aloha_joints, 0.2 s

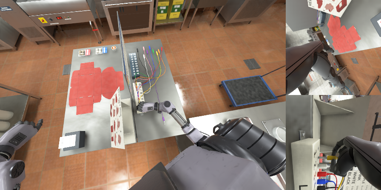R joints -21 9 108 91 -48 -145, 404 -123 84, 87 25 -42, -11 93 34, 1, tips 14 34 108, 22 56 109, 5 45 62, -12 43 55, -28 41 51. L joints 3 55 123 49 -59 -72, 545 431 353, 76 41 -49, -28 90 33, 71, tips 15 12 123, 26 -104 124, 5 -44 74, -11 -40 66, -27 -37 59. Torso joints 559. Base. Head -34 69. Camera 206 -32 843, 30 -20 -93, -57 -82 0
[0.058, 0.963, 2.153, 0.849, -1.027, -1.264, 0.74, 0.015, 0.012, 0.123, 0.026, -0.104, 0.124, 0.005, -0.044, 0.074, -0.011, -0.040, 0.066, -0.027, -0.037, 0.059, -0.363, 0.153, 1.890, 1.583, -0.831, -2.532, 0.01, 0.014, 0.034, 0.108, 0.022, 0.056, 0.109, 0.005, 0.045, 0.062, -0.012, 0.043, 0.055, -0.028, 0.041, 0.051, 0.559, 0.000, 0.000, 0.000, -0.601, 1.201]

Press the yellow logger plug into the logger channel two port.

[0.058, 0.964, 2.153, 0.849, -1.026, -1.264, 0.75, 0.015, 0.012, 0.123, 0.026, -0.104, 0.124, 0.005, -0.044, 0.074, -0.011, -0.039, 0.066, -0.027, -0.037, 0.059, -0.359, 0.153, 1.879, 1.590, -0.831, -2.542, 0.00, 0.017, 0.044, 0.103, 0.021, 0.047, 0.103, 0.005, 0.045, 0.062, -0.012, 0.043, 0.055, -0.028, 0.041, 0.050, 0.559, 0.000, 0.000, 0.000, -0.600, 1.201]
